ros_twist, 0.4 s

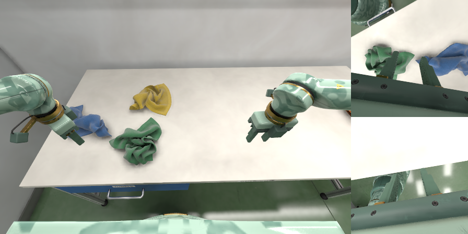R 370 -282 1011, 0 1 -100, 7 -100 -1, 45. L 371 344 1015, 1 0 -100, 59 81 0, 44. Base. Head 0 52. Camera 114 1 1456, 62 0 -79, 0 -100 0

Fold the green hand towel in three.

right_twist: {linear: {x: 0.000, y: 0.000, z: 0.000}, angular: {x: 0.00, y: 0.00, z: 0.00}}
right_gripper: {position: 0.045}
left_twist: {linear: {x: 0.000, y: 0.000, z: 0.000}, angular: {x: 0.00, y: 0.00, z: 0.00}}
left_gripper: {position: 0.044}
cmd_vel: {linear: {x: 0.008, y: 0.131}, angular: {z: 0.016}}
head: {pan: 0.00, tilt: 0.00}
